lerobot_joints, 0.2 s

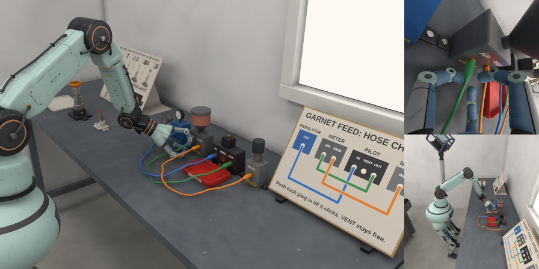R joints -22 47 107 70 -50 34, 594 67 879, 69 -47 -54, -23 -86 46, 24, tips 0 -19 132, 17 10 132, -18 11 133. Torso joints 291. Base. Camera -89 -1036 1533, 51 75 -42, 83 -56 0
{"j1.pos": -22.3, "j2.pos": 47.4, "j3.pos": 106.5, "j4.pos": 69.8, "j5.pos": -50.5, "j6.pos": 34.0, "grip.pos": 17, "thumb_x.pos": 0.0, "thumb_y.pos": -18.5, "thumb_z.pos": 131.7, "index_x.pos": 17.4, "index_y.pos": 10.0, "index_z.pos": 132.0, "middle_x.pos": -17.9, "middle_y.pos": 10.5, "middle_z.pos": 132.8, "t1.pos": 290.6, "forward.pos": 0.0, "left.pos": 0.0, "turn_left.pos": 0.0}

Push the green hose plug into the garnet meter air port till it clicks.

{"j1.pos": -22.9, "j2.pos": 47.3, "j3.pos": 105.9, "j4.pos": 70.7, "j5.pos": -50.4, "j6.pos": 34.7, "grip.pos": 5, "thumb_x.pos": 0.0, "thumb_y.pos": -9.3, "thumb_z.pos": 124.8, "index_x.pos": 17.7, "index_y.pos": 10.0, "index_z.pos": 132.1, "middle_x.pos": -18.5, "middle_y.pos": 10.6, "middle_z.pos": 132.3, "t1.pos": 291.0, "forward.pos": 0.0, "left.pos": 0.0, "turn_left.pos": 0.0}
